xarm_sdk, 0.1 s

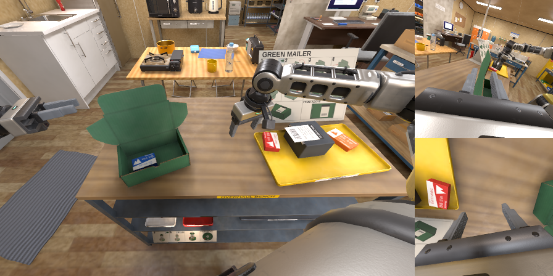R 427 -306 956, 19 1 -98, -3 100 0, 78. L 591 158 1079, 0 -100 0, -99 0 11, 30. Base. Head -24 47. Camera 113 -32 1337, 62 -28 -73, -41 -91 0
right.set_servo_cartesian([426.8, -305.8, 956.2, 179.7, 11.1, -178.6])
right.set_gripper_position(603)
left.set_servo_cartesian([591.0, 157.5, 1078.9, 91.7, -83.9, -1.7])
left.set_gripper_position(232)
base.move(0.0, 0.0, 0.0)
head.move(-23.9, 46.9)

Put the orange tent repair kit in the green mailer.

right.set_servo_cartesian([412.4, -360.6, 957.2, 179.9, 11.0, -178.6])
left.set_servo_cartesian([591.0, 157.5, 1078.8, 91.9, -83.9, -1.9])
base.move(-0.1, 0.0, 0.0)
